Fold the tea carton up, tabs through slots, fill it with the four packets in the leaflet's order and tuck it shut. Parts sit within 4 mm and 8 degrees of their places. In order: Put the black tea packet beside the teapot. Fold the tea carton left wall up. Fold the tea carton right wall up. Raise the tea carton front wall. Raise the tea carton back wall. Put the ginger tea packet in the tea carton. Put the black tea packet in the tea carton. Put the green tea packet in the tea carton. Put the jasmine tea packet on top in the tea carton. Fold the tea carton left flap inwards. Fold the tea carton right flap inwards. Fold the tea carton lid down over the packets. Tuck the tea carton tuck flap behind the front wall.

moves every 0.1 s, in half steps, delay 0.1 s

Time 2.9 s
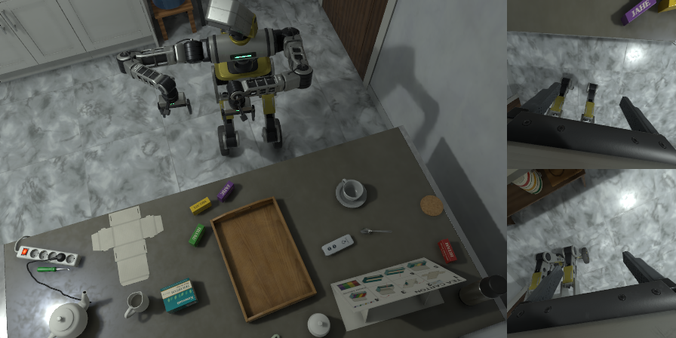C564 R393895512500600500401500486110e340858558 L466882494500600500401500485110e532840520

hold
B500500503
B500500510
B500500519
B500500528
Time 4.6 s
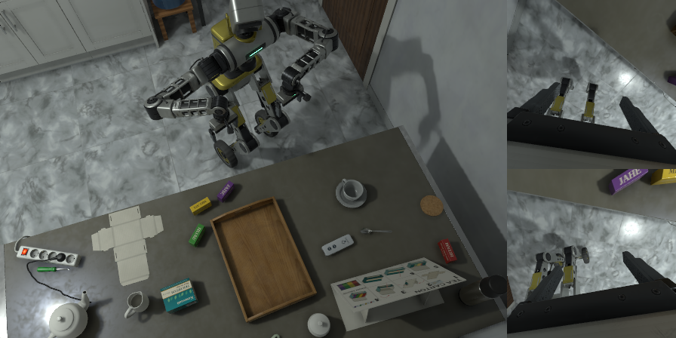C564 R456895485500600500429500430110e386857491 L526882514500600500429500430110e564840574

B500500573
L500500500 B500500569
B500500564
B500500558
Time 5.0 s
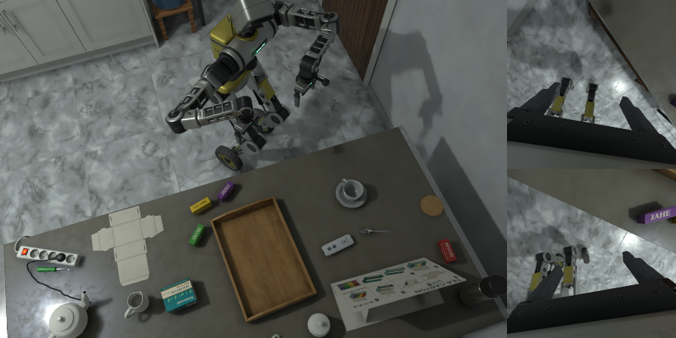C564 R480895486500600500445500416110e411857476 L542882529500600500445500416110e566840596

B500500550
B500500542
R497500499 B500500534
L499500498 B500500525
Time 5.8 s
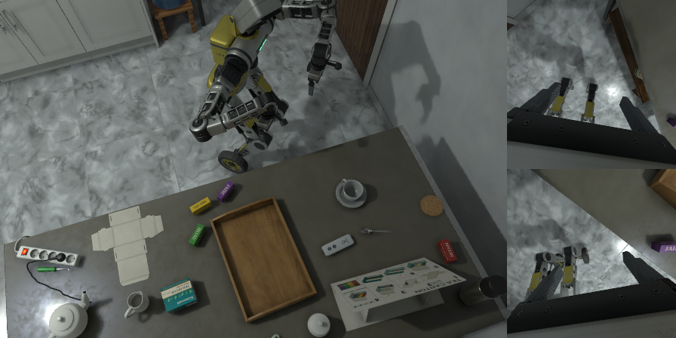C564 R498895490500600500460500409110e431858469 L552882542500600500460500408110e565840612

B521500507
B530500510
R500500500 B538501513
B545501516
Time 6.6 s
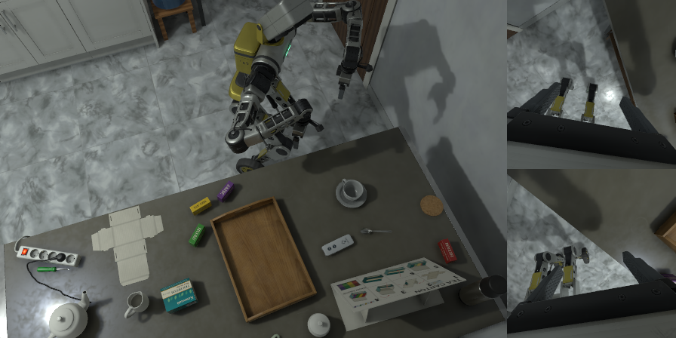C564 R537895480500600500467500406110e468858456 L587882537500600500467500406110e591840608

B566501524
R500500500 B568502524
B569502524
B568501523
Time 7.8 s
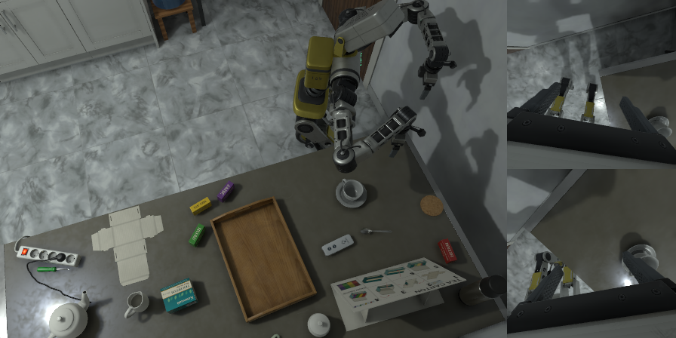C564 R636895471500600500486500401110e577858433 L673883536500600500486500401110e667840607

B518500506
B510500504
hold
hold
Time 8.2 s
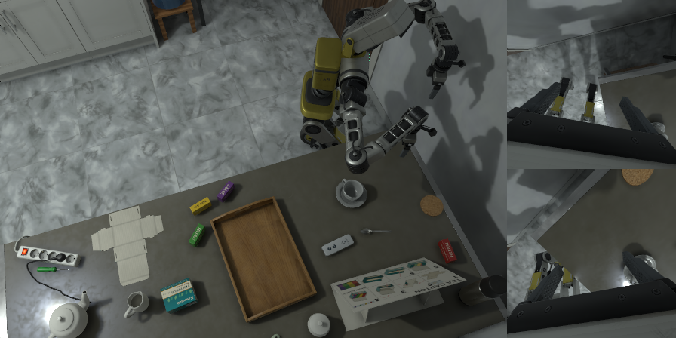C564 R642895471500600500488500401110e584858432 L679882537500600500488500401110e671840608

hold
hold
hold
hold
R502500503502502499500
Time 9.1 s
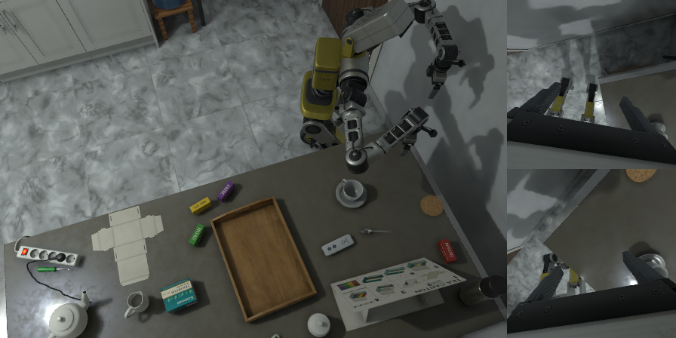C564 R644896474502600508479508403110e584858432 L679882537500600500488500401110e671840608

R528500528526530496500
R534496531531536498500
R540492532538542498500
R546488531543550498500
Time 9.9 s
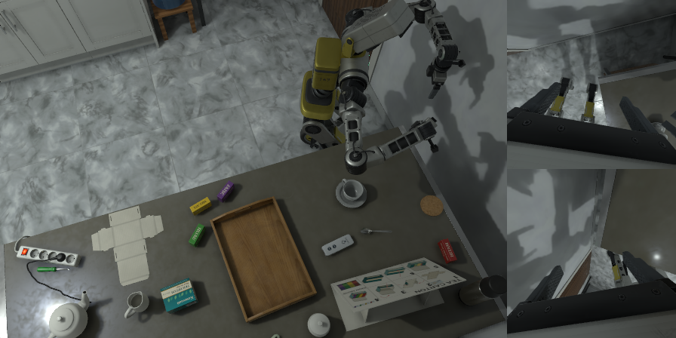C564 R665890486527579556423552462110e583860432 L679882537500600500488500401110e671840608

R586456484566578510500
R591452462573582513500
R596450438578584514500
R596452411583586514500
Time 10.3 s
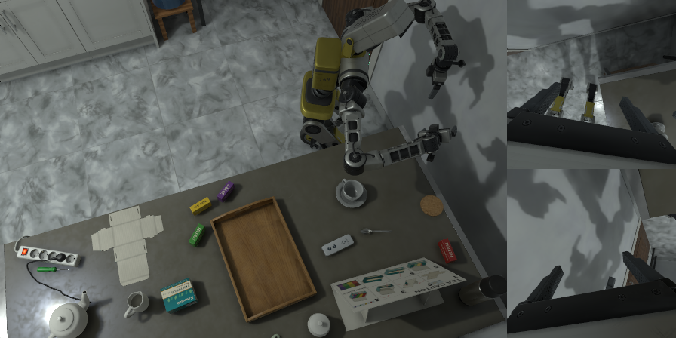C564 R685880478559549564419542541110e582861432 L679882537500600500488500401110e671840608

R590456381587588513500
R580462353590590511500
R564470330593590508500
R548470330600586501500
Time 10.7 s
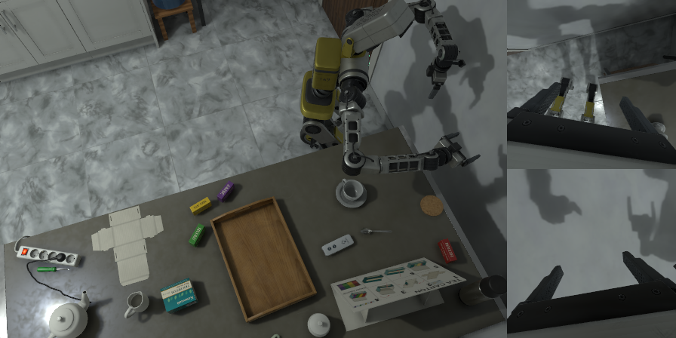C564 R701872452588523541459495591110e581863432 L679882537500600500488500401110e671840608

R540458360611576495500
R537452401618562488500
R534462428619552485500
R527486435619548485500e530500499 Le502500499
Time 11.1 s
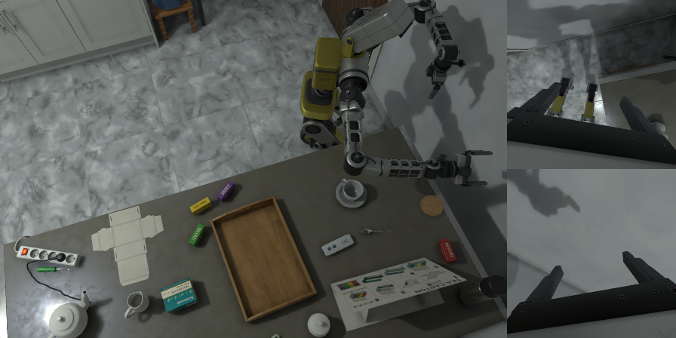C564 R711863423600501495504416554110e584861432 L679882537500600500488500401110e671840608

R518512440618548488500e530504499
R511542440634554490500e533508501 Le501500502
R503562454624552494500e531506501
R489576465609552496500e527506503
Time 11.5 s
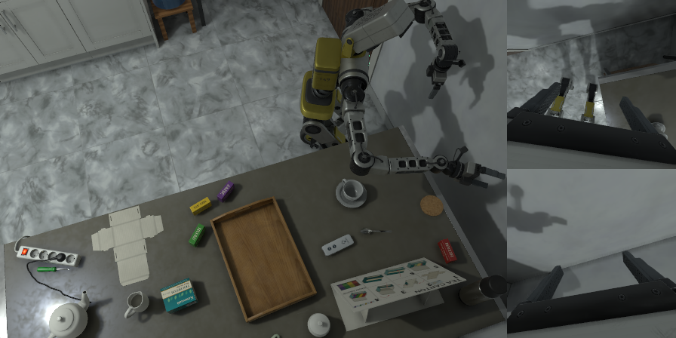C564 R714870411592515463501407464110e591862432 L679882537500600500488500401110e671840608

R479574473592554494500e523508503
R472566477575554493500e517510501 Le501502502
R466558478562554491500e515510502
R461558481555552491500e513508502
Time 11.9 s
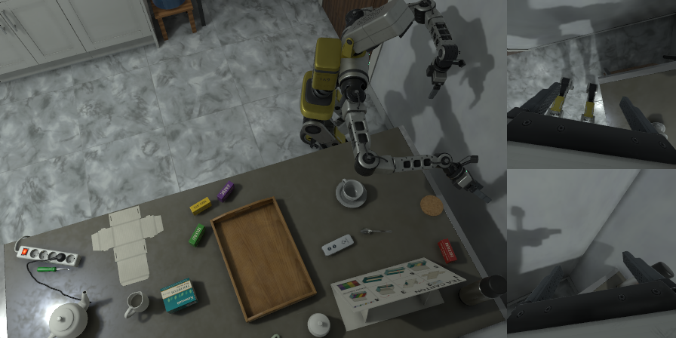C564 R708885405574538445471444422110e595864432 L679882537500600500488500401110e671840608

R460552484549552489500e511510503
R459550489545552490500
R457546495539550491500
R460542498534548491500
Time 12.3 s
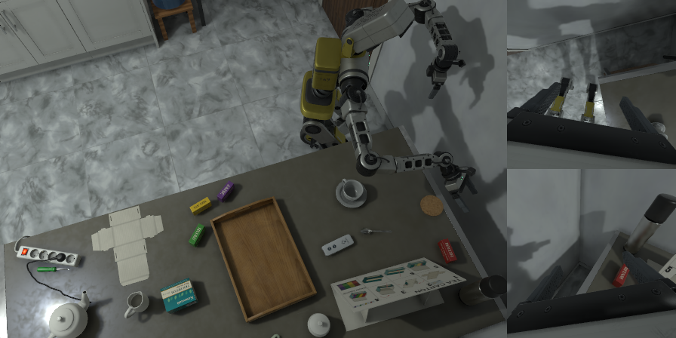C564 R698896403554554436437475426110e597866433 L679882537500600500488500401110e671840608

R460538498530546492500
R461534500524542493500
R464528503520538495500
R468524505518534494500e504514502
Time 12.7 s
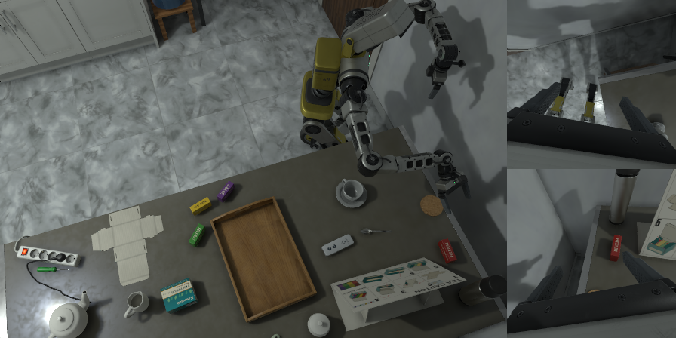C564 R690904403536565433415492447110e598867433 L679882537500600500488500401110e671840608

R473522505513528495500
R477518504510524497500
R481512504508520498500
R485510502506514499500
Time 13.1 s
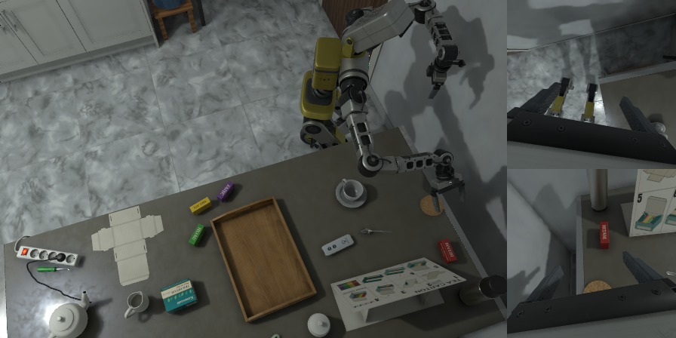C564 R685908404525569433407499464110e599869433 L679882537500600500488500401110e671840608

R489506502504510500500
hold
hold
R500500500
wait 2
R499524479500504500460
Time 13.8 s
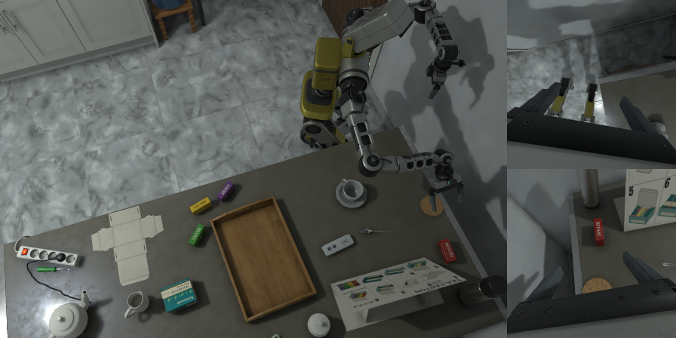C564 R683909404522571433405500468110e599869433 L679882537500600500488500401110e671840608

R500550456500508500460
R499574436500510500471
R498584427499510498500
R499574436499508498500
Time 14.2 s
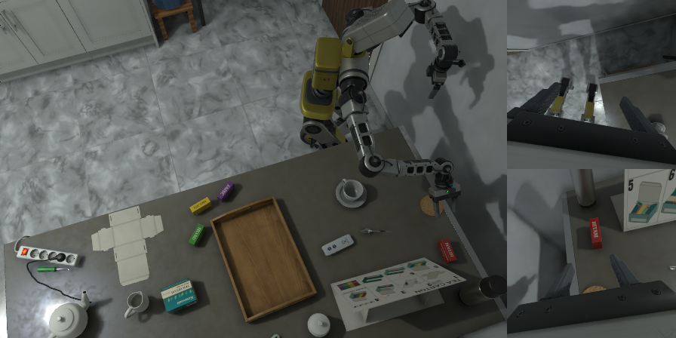C564 R683918396519571432404500473066e601872434 L679882537500600500488500401110e671840608

R499554452500506500500
R499528475
hold
hold
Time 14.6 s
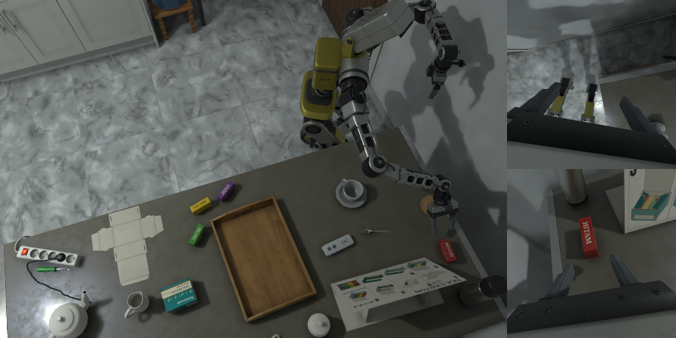C564 R683931385515571431402500478066e605876436 L679882537500600500488500401110e671840608

hold
hold
R504508484500500500488
R507518465
R511524452
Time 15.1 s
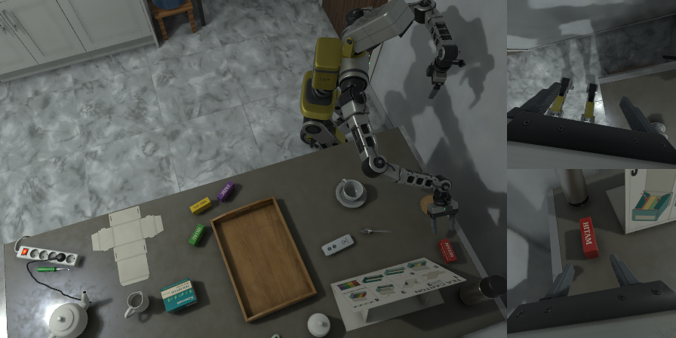C564 R683932383516571431402500478054e607877436 L678882537500600500488500401110e671840608

R514524445
R512518453
R507510468
R504504484
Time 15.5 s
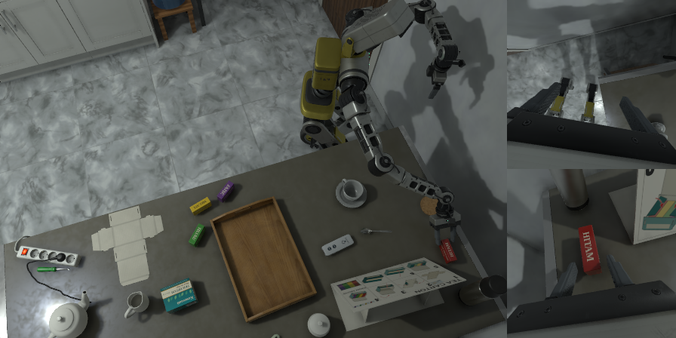C564 R686937372515571431402500478054e614881440 L679882537500600500488500401110e671840608

hold
hold
R500500500500500500468
hold
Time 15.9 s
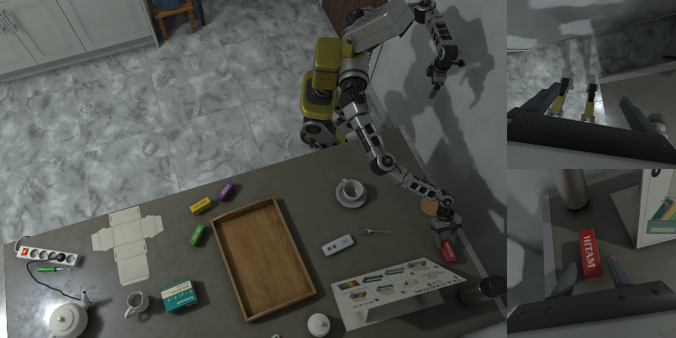C564 R686937371516571431403500478054e615881440 L679882537500600500488500401110e671840608

R500500500
hold
hold
R500500500500500500492
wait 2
R498476513
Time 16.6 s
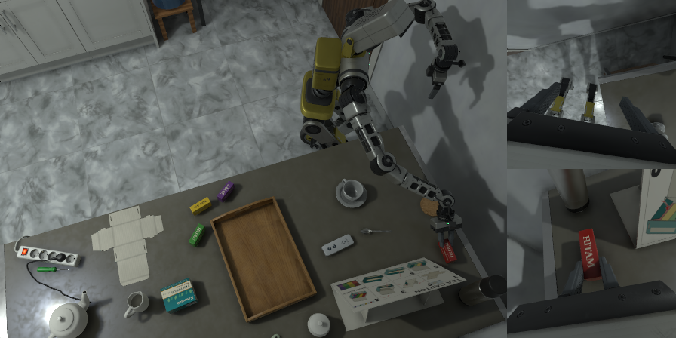C564 R686937371516571431403500478028e615881440 L679882537500600500488500401110e671840608

R496452528
R491438552500496500500
R491438575503490501500
R491448594503484501500e446462479
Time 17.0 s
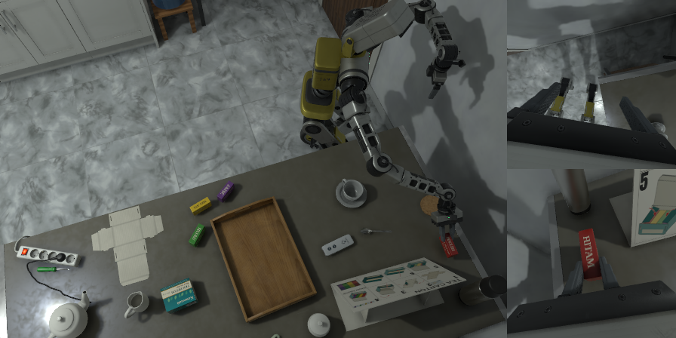C564 R685928377517571431403500476028e608877437 L679882537500600500488500401110e671840608

R493462606504480502500
R494472611504480502500
R493474613503480501500
R493474613503478501500
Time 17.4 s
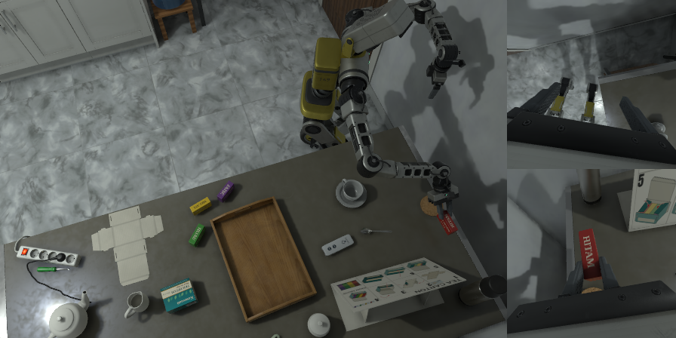C564 R683919400526572436407500463028e598870433 L679882537500600500488500401110e671840608

R495474612503478501500
R495474612501480502500
R495472612500480500500
R495472612500478500500
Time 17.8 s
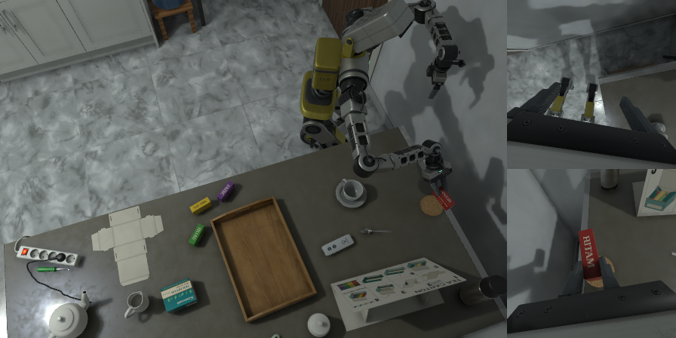C564 R681912427536573442415500447028e595869433 L679882537500600500488500401110e671840608

R495474612499478498500
R495474610499480498500
R495474605497480499500e542506508
R497478585497484499500
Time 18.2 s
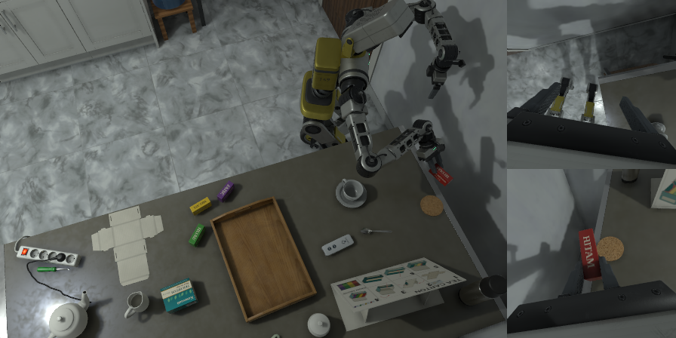C564 R680907449545572447423501436028e598870433 L679882537500600500488500401110e671840608

R498484559499490498500
R499494531500494500500
hold
hold
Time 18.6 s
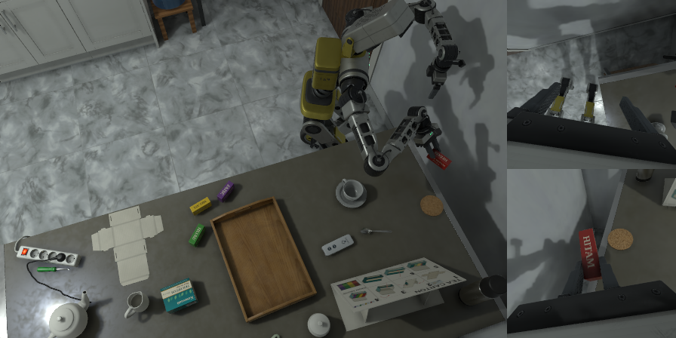C564 R679903462550571450429500429028e605871435 L679882537500600500488500401110e671840608

hold
B496500503
B488500512
B476499524
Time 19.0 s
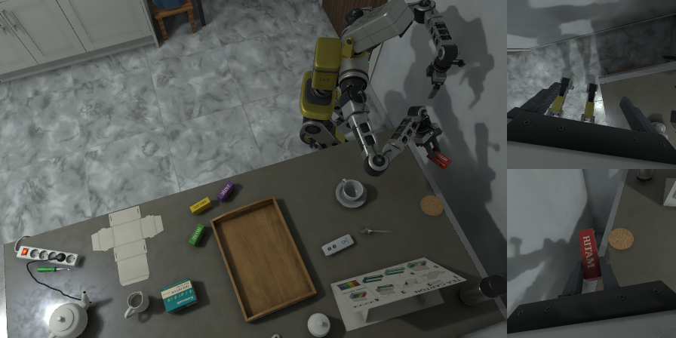C564 R679903463550571451430500429028e605871435 L678883538500600500489500401110e671840608

R498498504 B463499537
L497498502 B452498547
B445498555
B440497560
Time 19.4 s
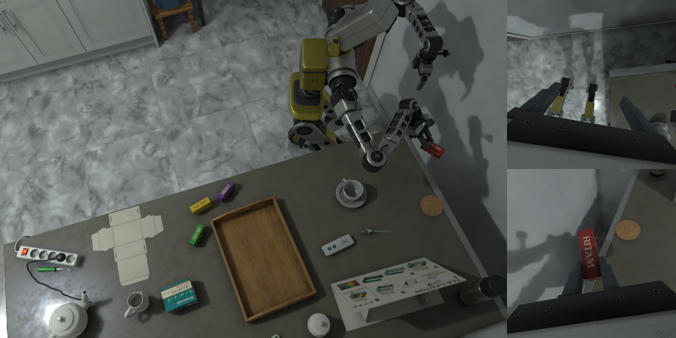C564 R672903480557571458441500419028e603871441 L660882553500600500503500400110e642840622

R501500502 L500500500 B438496562
B439496561
B443497558
R502500499 B450497552
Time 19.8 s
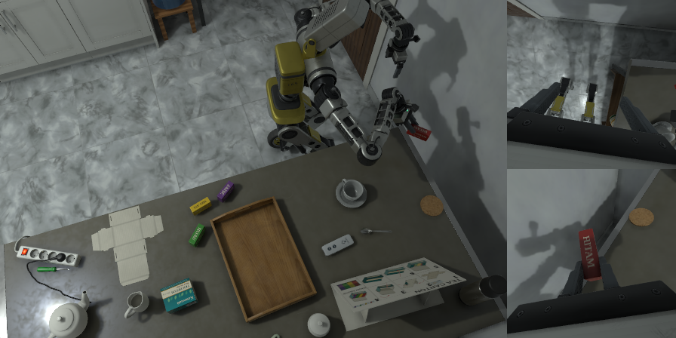C564 R659903499564571470457500410028e599872449 L633882569500600500522500402110e603840633

B459498543
R501502497 B469499531
B481500519
B492500508
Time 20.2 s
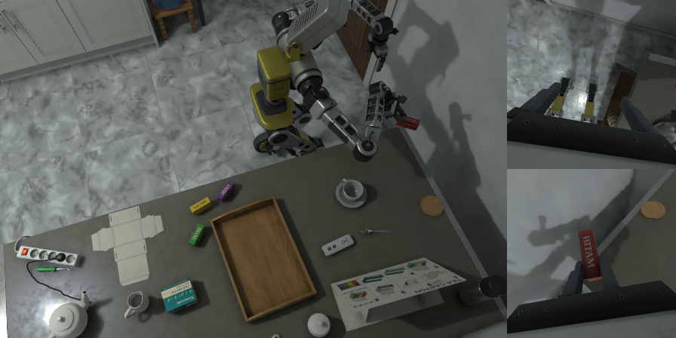C564 R650903508567571476467500406028e596871452 L617882575500600500531500405110e581840636

R503502498 L503502498 B497500501
B494500499
B488500500
B482500500
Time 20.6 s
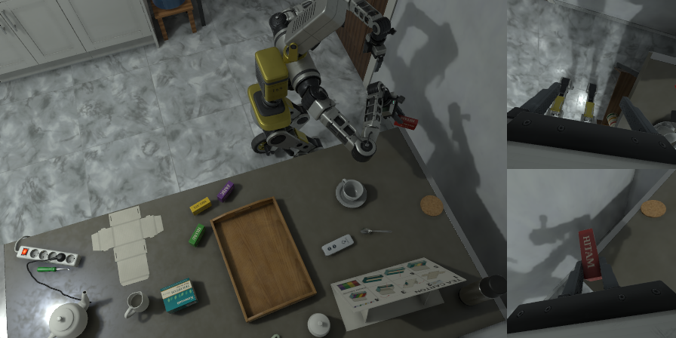C564 R649903508567571477467500406028e594871451 L616883575500600500532500405110e580840636

B477500500
B472500500
R497498499 B468500501
B464500501
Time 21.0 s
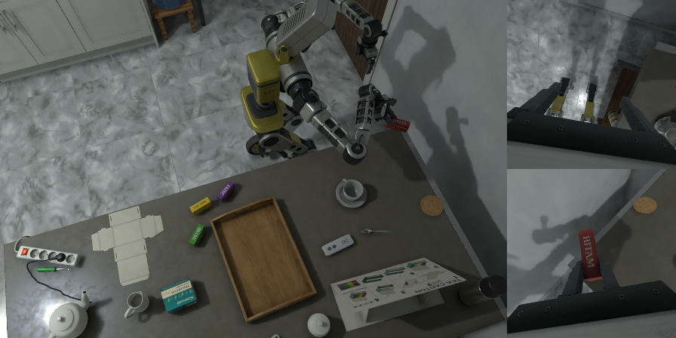C564 R637903504567571477467500406028e582871447 L604883571500600500532500405110e567840631

B460500501
R500500500 B455500500
B451500500
B448500501
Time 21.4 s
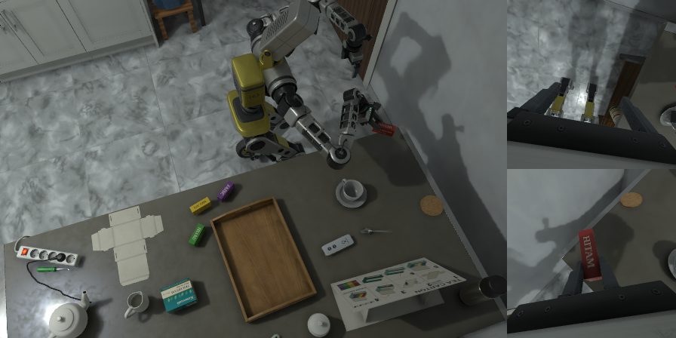C564 R618903498567571477467500406028e563871441 L585883565500600500532500405110e548840625

B445500501
B442500500
B439500500
B436500501
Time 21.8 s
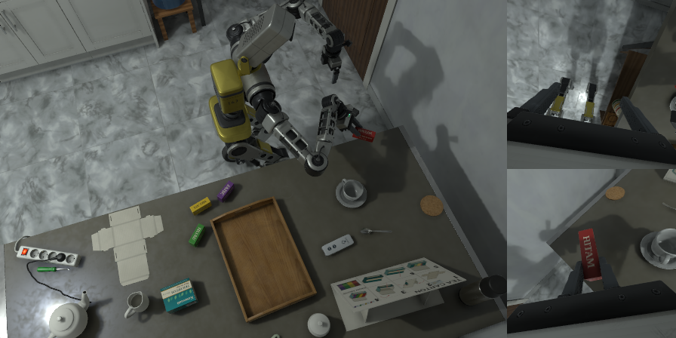C564 R594903490567571477467500406028e539871433 L561883557500600500532500405110e524840617

B434500501
B432500501
B430500501
B429500501
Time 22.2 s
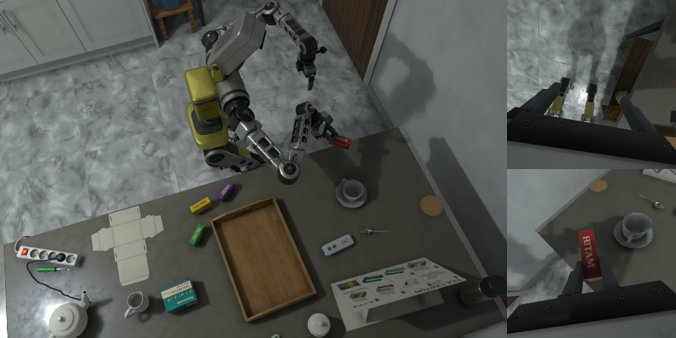C564 R566903481567571477467500405028e511871424 L532883547500600500532500405110e495840608

B428500501
B427500501
B426500501
B426500500
